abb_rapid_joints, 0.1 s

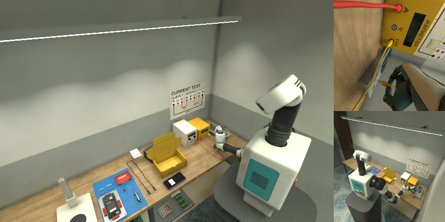R joints 10 24 61 -56 -48 23, 449 -592 75, -19 -89 -41, 98 -22 2, 0, tips 18 36 106, 19 55 108, 7 45 62, -10 43 56, -22 42 51. Torso joints 426. Base. Camera -76 586 999, 63 -60 -50, -70 -71 -4
MoveAbsJ [10.2,23.8,60.7,-55.7,-48.1,22.8], vmax, fine, tool0;
g_MoveTo 0.0;
Set_thumb [18.4,35.6,105.8];
Set_index [19.4,55.4,107.8];
Set_middle [6.6,45.5,62.2];
Set_ring [-10.5,43.3,55.9];
Set_little [-22.0,41.6,50.8];
Set_torso [425.6];
Set_base [0.0,0.0,0.0];

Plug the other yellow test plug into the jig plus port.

MoveAbsJ [10.6,24.2,57.8,-59.7,-46.7,25.7], vmax, fine, tool0;
g_MoveTo 0.5;
Set_thumb [19.4,42.6,101.8];
Set_index [20.3,47.4,102.7];
Set_middle [6.6,44.7,62.7];
Set_ring [-10.7,43.0,55.6];
Set_little [-21.5,41.6,50.8];
Set_base [0.1,0.0,0.0];
